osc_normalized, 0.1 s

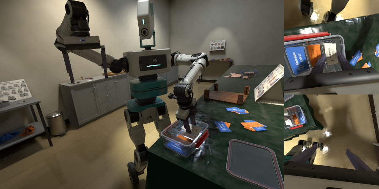R 347 -413 378, 0 0 -100, 0 -100 0, 128. L 468 50 57, -16 37 -91, -35 84 41, 50. Base. Camera 970 -407 464, -89 33 -30, 37 93 -8

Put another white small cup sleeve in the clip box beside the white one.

[0.000, 0.000, 0.000, 0.000, 0.000, 0.000, -1.00, 0.000, 0.000, 0.000, 0.000, 0.000, 0.000, 0.07, 0.000, 0.000, 0.000]
